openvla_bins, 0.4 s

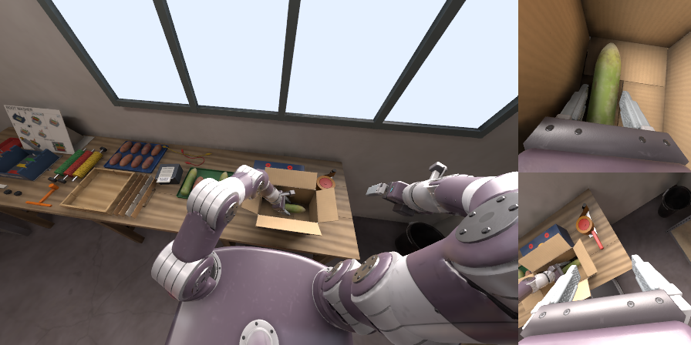R 404 84 544, 14 19 97, 88 43 -21, 94. L 154 195 948, 54 51 67, -14 84 -52, 58. Base. Head 8 53. Camera 906, 0 -61 -80

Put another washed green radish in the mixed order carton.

128 128 128 128 128 128 255 128 120 117 128 128 128 157 128 128 128 128 128
